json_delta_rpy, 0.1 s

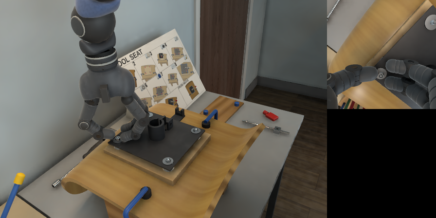R 577 -629 231, -2 0 -100, -98 22 1, 11, tips 0 -18 159, 15 16 160, -15 16 160. Base. Camera 601 -107 625, -21 -81 -54, -95 29 -7

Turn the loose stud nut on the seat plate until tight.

{"arm": {"position": {"x": 1.3, "y": 0.0, "z": -0.1}, "rotation": {"roll": 0.2, "pitch": 0.2, "yaw": 10.9}}}
